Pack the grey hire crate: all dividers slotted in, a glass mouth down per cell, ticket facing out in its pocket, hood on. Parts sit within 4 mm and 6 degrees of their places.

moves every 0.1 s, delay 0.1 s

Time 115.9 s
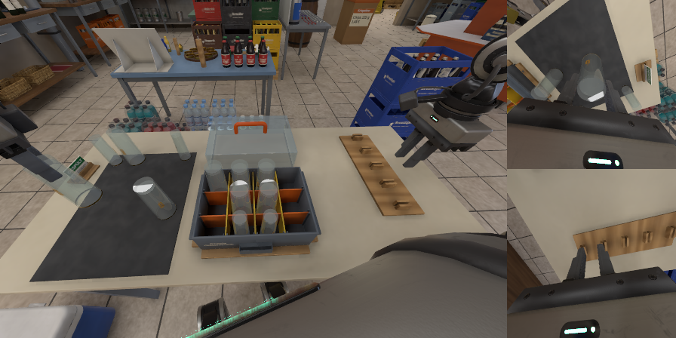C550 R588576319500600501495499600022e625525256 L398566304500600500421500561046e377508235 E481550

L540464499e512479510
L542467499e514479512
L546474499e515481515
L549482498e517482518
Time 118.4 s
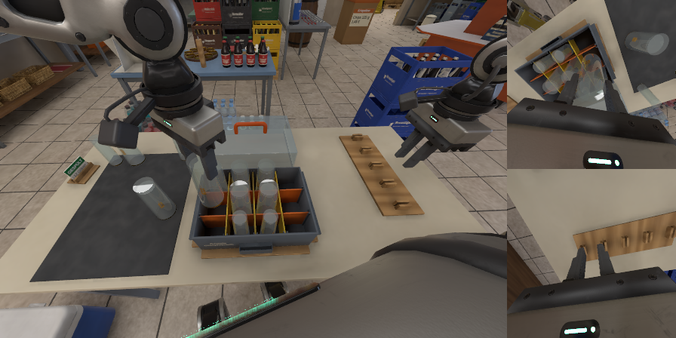C550 R588576319500600501495499600022e625525256 L474564302500600500421500561046e413490269 E481550

L500521500
L500525500
L500530500e503510508
L500533500e506512510
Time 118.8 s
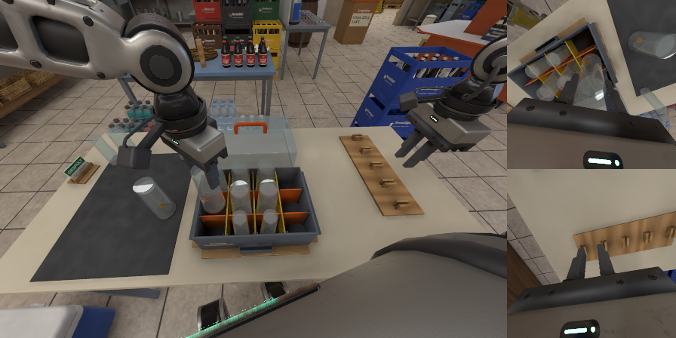C550 R588576319500600501495499600022e625525256 L474571302500600500421500561046e413494272 E481550

L500530499e505512509
L500524499e504510507
L500515500
L500509500
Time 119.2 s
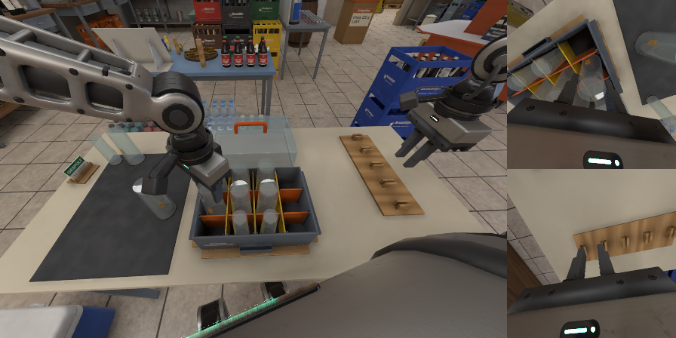C550 R588576319500600501495499600022e625525256 L474586302500600500421500561046e415498276 E481550

L500504500
hold
hold
L500501500500500500510
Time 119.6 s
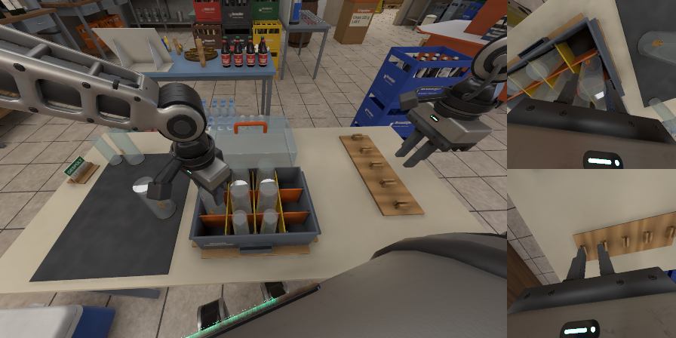C550 R588576319500600501495499600022e625525256 L474588302500600500421500561046e415499277 E481550

hold
hold
hold
L500495500
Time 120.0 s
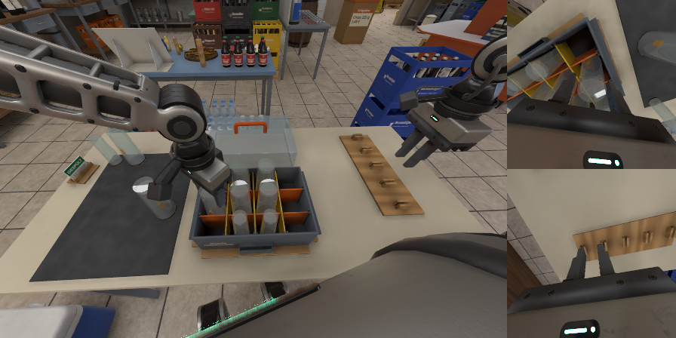C550 R588576319500600501495499600022e625525256 L474588302500600500421500561056e415499277 E481550

L500486500
L500476500
L500470500
L500473500
